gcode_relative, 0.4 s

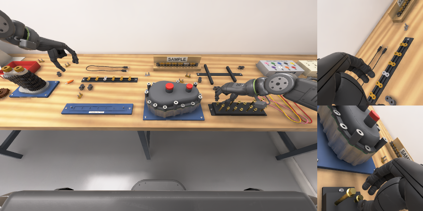R 471 -283 935, 8 10 -99, 64 76 13, 16, tips 13 25 105, 20 54 106, 5 54 106, -8 34 56, -18 33 50. L 543 361 1071, 0 -1 -100, -92 39 0, 46, tips 13 -10 104, 20 -69 105, 5 -68 105, -8 -34 55, -18 -32 50. Base. Head 0 53. Camera 127 0 1349, 60 0 -80, 0 -100 0

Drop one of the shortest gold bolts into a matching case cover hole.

T1 G91 G1 X0.0 Y1.0 Z-9.1 A0.0 B0.0 C0.0 S16.7
T2 G91 G1 X0.0 Y0.0 Z0.0 A0.0 B0.0 C0.0 S46.3
